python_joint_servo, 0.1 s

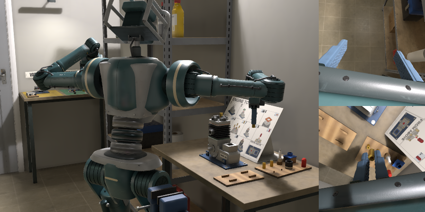R joints 80 65 -77 99 -94 94 -72, 460 -356 226, 1 0 -100, 96 26 0, 12. L joints 123 101 -87 126 -115 105 59, 340 530 422, 46 49 -74, 72 -69 0, 95. Torso joints 422. Base. Camera -1178 -864 612, 83 52 -18, 53 -85 -1
right.servo_j([1.388, 1.134, -1.345, 1.722, -1.646, 1.638, -1.261])
right.gripper.move(0.012)
left.servo_j([2.139, 1.770, -1.522, 2.205, -2.009, 1.824, 1.024])
left.gripper.move(0.095)
torso.move(0.422)
base.move(0.000, 0.000, 0.000)

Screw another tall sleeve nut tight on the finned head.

right.servo_j([1.415, 1.053, -1.332, 1.766, -1.629, 1.690, -1.600])
right.gripper.move(0.008)
